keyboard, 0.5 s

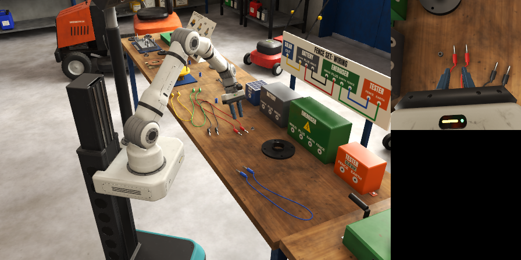R 171 888 1557, 21 91 -37, -87 0 -50, 28. Base. Camera 1801, -2 53 85, 100 5 0

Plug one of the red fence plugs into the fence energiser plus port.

> d16 f35 s25 e1
